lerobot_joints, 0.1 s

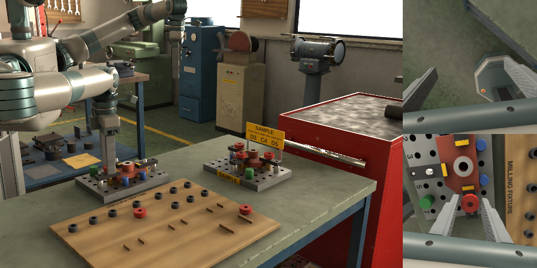R joints 101 64 -100 141 -87 86 -131, 395 -289 81, 0 0 -100, 47 -88 0, 42. L joints 118 46 -97 105 -68 98 -121, 556 259 273, 0 0 -100, 0 -100 0, 128. Torso joints 670. Base. Camera 684 -1390 540, -2 95 -31, 100 2 1
{"right_j1.pos": 101.4, "right_j2.pos": 63.8, "right_j3.pos": -100.3, "right_j4.pos": 141.4, "right_j5.pos": -86.9, "right_j6.pos": 85.9, "right_j7.pos": -131.2, "right_grip.pos": 33, "left_j1.pos": 118.4, "left_j2.pos": 46.3, "left_j3.pos": -97.3, "left_j4.pos": 104.5, "left_j5.pos": -67.7, "left_j6.pos": 98.0, "left_j7.pos": -121.4, "left_grip.pos": 100, "t1.pos": 670.3, "forward.pos": 0.0, "left.pos": 0.0, "turn_left.pos": 0.0}

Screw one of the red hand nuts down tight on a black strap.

{"right_j1.pos": 101.6, "right_j2.pos": 63.9, "right_j3.pos": -100.4, "right_j4.pos": 141.7, "right_j5.pos": -87.2, "right_j6.pos": 85.8, "right_j7.pos": -163.6, "right_grip.pos": 33, "left_j1.pos": 118.5, "left_j2.pos": 46.3, "left_j3.pos": -97.3, "left_j4.pos": 104.5, "left_j5.pos": -67.7, "left_j6.pos": 98.1, "left_j7.pos": -121.4, "left_grip.pos": 100, "t1.pos": 670.0, "forward.pos": 0.3, "left.pos": 0.0, "turn_left.pos": 0.0}
